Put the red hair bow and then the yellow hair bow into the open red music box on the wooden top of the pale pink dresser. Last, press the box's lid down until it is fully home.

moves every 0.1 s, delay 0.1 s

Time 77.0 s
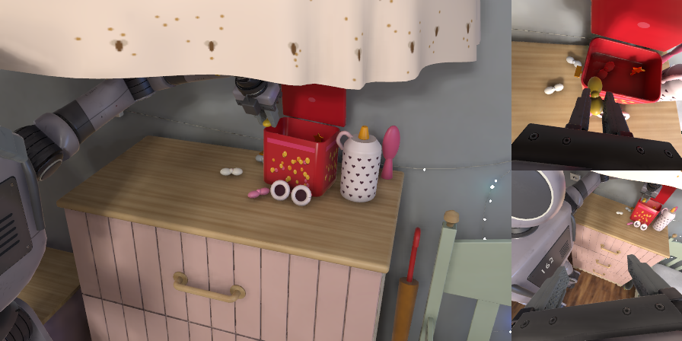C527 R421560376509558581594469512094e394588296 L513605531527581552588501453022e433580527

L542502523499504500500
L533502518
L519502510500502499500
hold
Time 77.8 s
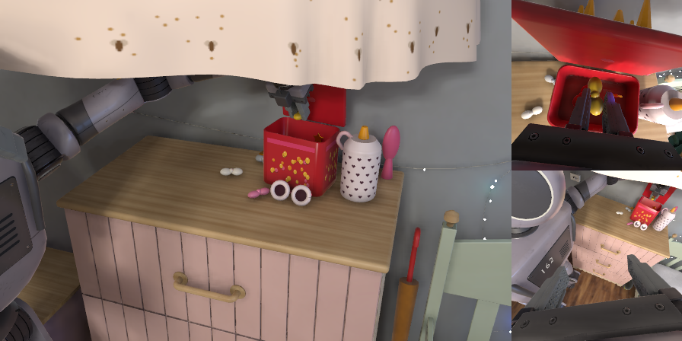C527 R421560376509558581594469512094e394588296 L527606539529582549586500449022e441578519

L500521502
L500530502
L499534502
L499531501
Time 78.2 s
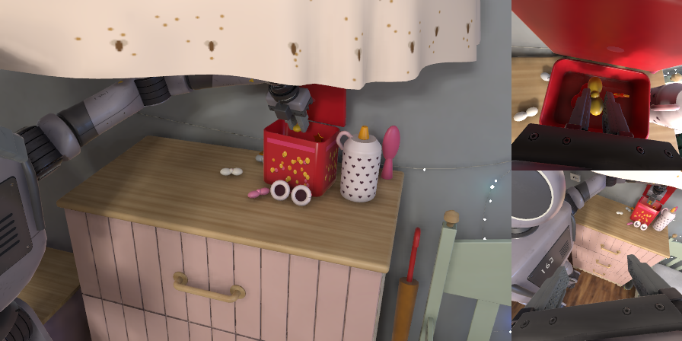C527 R421560376509558581594469512094e394588296 L527620540529582550586500449022e440583522

L500525501
L500518500
L499513500499500500510
L500507500499500500506
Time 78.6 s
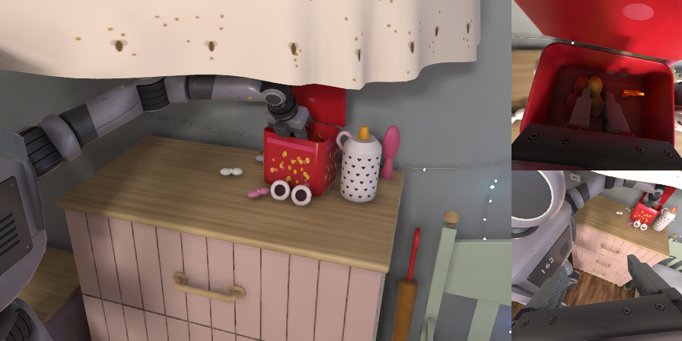C527 R421560376509558581594469512094e394588296 L527626540530582549586500449022e439586524

hold
hold
hold
hold
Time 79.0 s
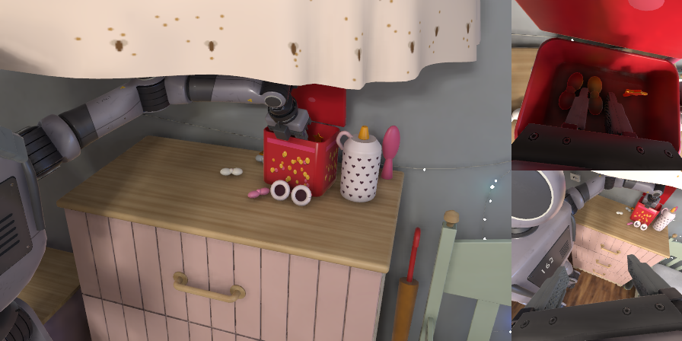C527 R421560376509558581594469512094e394588296 L527627540529582549586500449028e439586524

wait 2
L499486499
L498471497
L498460496
L497454498501500500472
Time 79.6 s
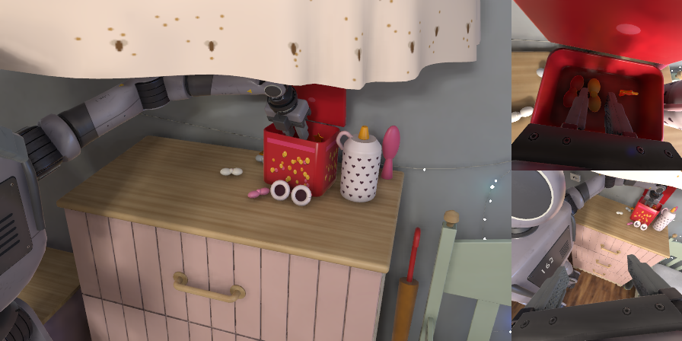C527 R421560376509558581594469512094e394588296 L526616539530582549586499449028e440583523

L494452503503500499500
L491452508504500498500
L488453513505500497500
L488455516506500497500
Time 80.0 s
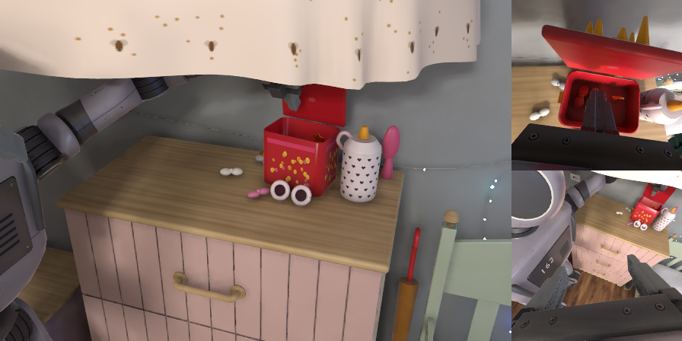C527 R421560376509558581594469512094e394588296 L522593542532578554586500449000e438577522

L488456519506500496500
L491458523506500496500
L501470530507499496500
L512484534507500496500
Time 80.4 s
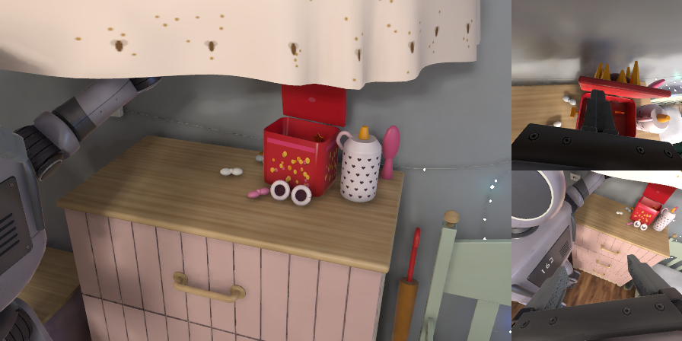C527 R421560376509558581594469512094e394588296 L519578552536572560586499449000e435572522

L518500533505500497500
L517510528504500498500
L511516517
L506517508
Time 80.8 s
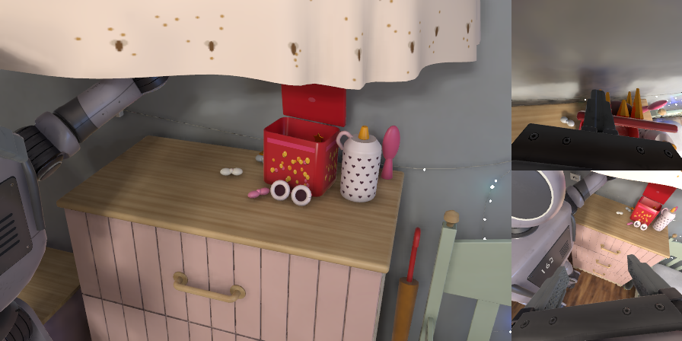C527 R421560376509558581594469512094e394588296 L525581563537567564586500449000e439574519

L502511503
hold
hold
hold
L495503491499500500500
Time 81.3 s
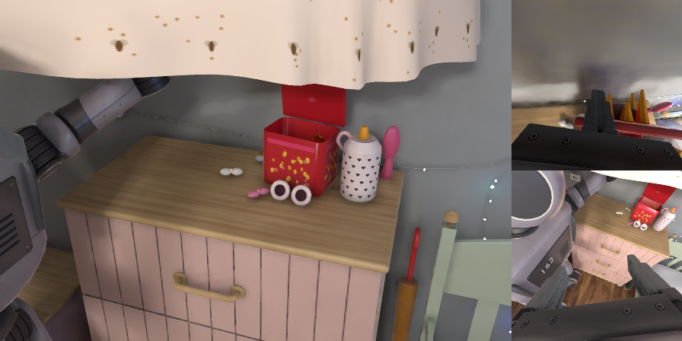C527 R421560376509558581594469512094e394588296 L526584564538567564586500449000e439575520

L488505481
L483507473498500501500e484504517
L481512470497500502500
L481517469496500503500
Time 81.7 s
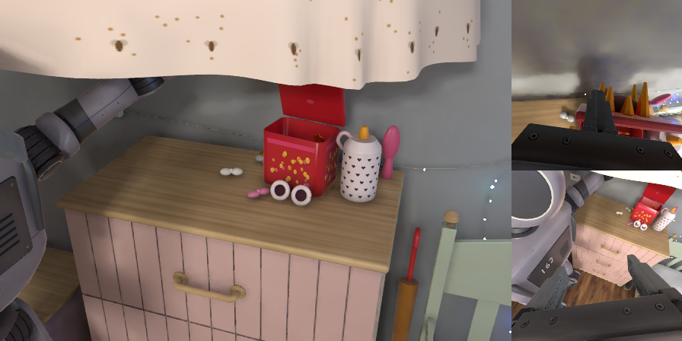C527 R421560376508558581594469512094e394587296 L520586555537568563586500449000e433577527

L482521471496500503500
L484526474496500502500
L486529477497500502500
L489531482497500502500
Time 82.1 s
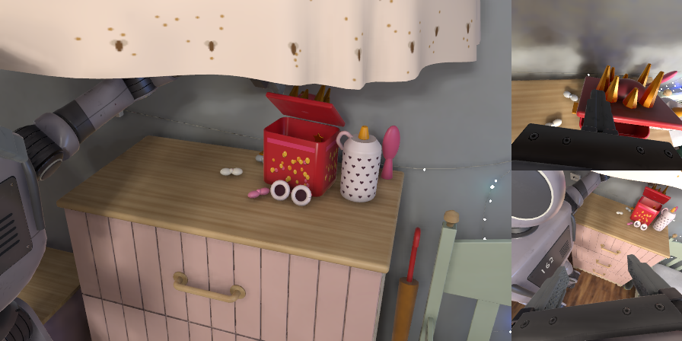C527 R421560376508558581594469512094e394588296 L513596543536572559586499449000e429583532

L492530487498500502500
L495526492
L497520496
L499516499
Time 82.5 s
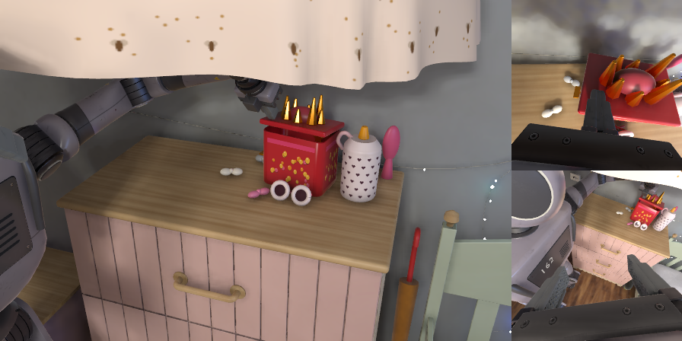C527 R421560376509558581594469512094e394587296 L510608538534574558586500449000e428588534

L500517500499500501500
L501520501
L501521502
L501522502
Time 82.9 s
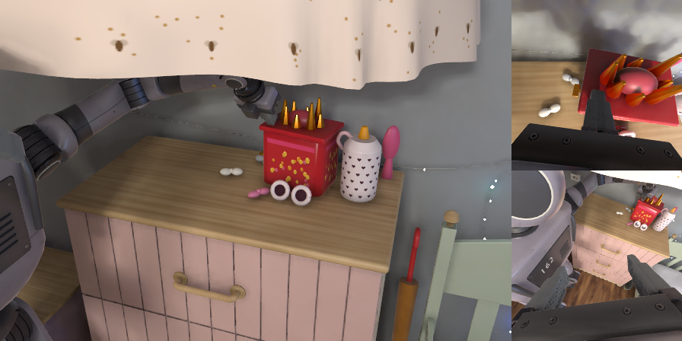C527 R420560375509558581594469512094e394588296 L510609538536572559586498449000e427589534

hold
hold
hold
L501511503
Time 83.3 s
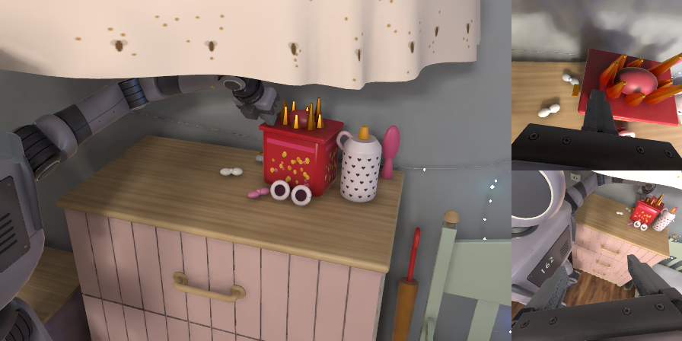C527 R420560375509558581594469512094e394588296 L510609538537571559586498449000e427589534

L500499500497500504540e501493498
L495484493498500503540
L488470481499500501540
L481469469500500500540
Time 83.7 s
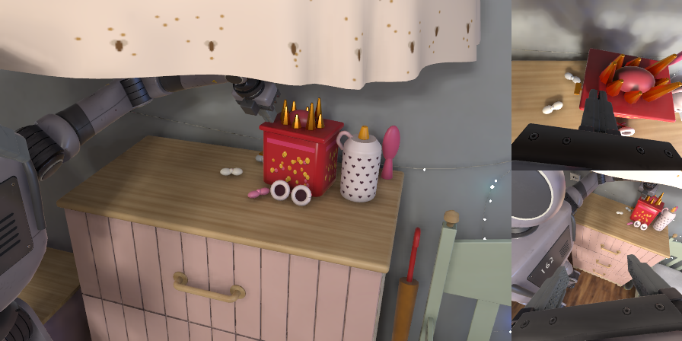C527 R421560376508558581594469512094e394588296 L507603534534574558586500449033e428586533

L478478463500500500540
L479485466500500501540
L483487473500500501523
L490492485e501491496
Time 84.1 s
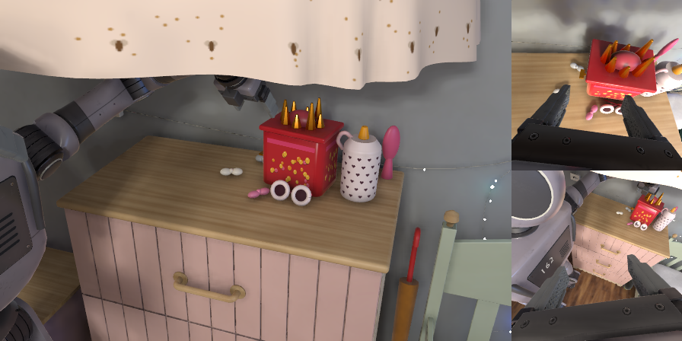C527 R421560376509558581594469512094e394587296 L499595519534574558586500449093e429581531

L497498495
hold
hold
hold
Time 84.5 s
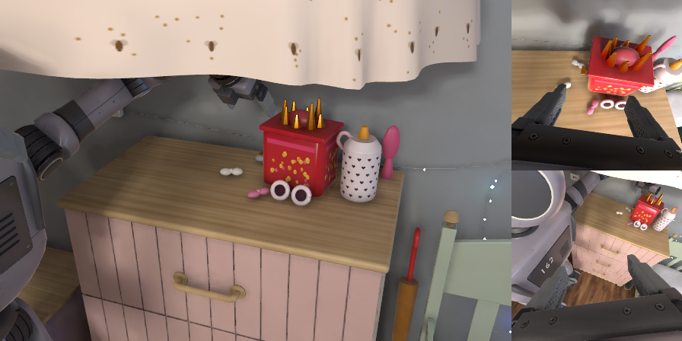C527 R421560376509558581594469512094e394587296 L498594518534574558586500449093e429580531

hold
hold
hold
hold
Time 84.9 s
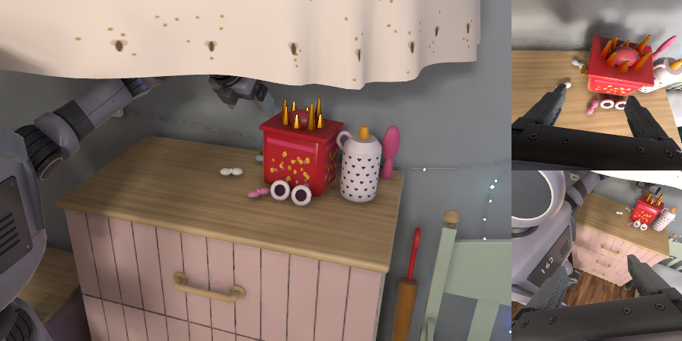C527 R421560376509558581594469512094e394587296 L498594518534574558586500449093e429580531

hold
hold
hold
hold
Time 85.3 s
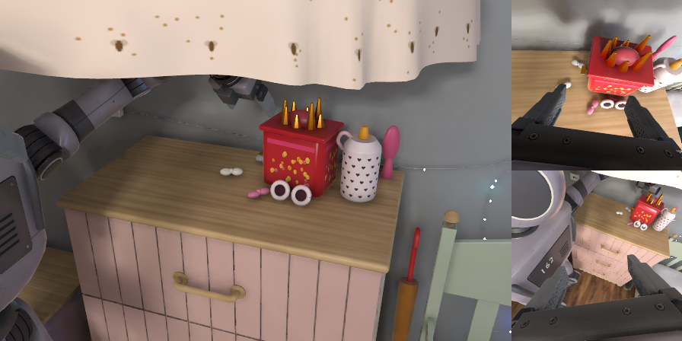C527 R421560376509558581594469512094e394587296 L498594518534574558586500449093e429580531

done
